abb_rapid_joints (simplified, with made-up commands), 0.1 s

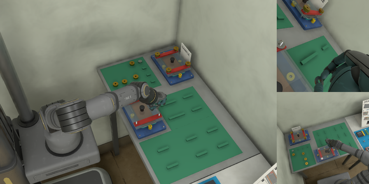R joints 84 43 88 129 -76 28 38, 460 3 869, 0 0 -100, 97 26 0, 6, tips 15 26 91, 15 51 92, 5 37 55. Torso joints 475. Base. Camera 89 -765 1923, 23 62 -75, 94 -35 0
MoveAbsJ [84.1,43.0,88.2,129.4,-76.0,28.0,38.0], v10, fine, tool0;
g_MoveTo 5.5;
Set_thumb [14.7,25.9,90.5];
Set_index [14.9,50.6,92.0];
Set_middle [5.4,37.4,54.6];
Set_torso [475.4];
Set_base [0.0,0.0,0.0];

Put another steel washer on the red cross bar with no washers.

MoveAbsJ [86.6,42.1,86.5,129.7,-77.1,26.6,38.9], v200, fine, tool0;
g_MoveTo 2.4;
Set_thumb [14.8,27.9,89.5];
Set_index [15.0,48.1,90.8];
Set_middle [5.4,37.4,56.0];
